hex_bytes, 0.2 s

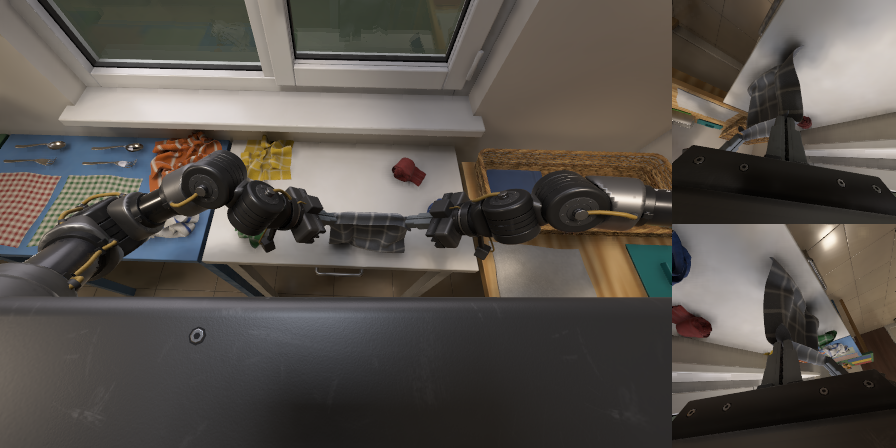R 177 567 280, -57 75 33, -50 0 -87, 2. L -15 567 287, 59 76 28, -44 0 90, 2. Base. Head 0 64. Camera 1539, 0 90 44, 100 0 0

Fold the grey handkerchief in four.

80372C8B882A826833F828038D78AE7D58367CBF90800800800800800
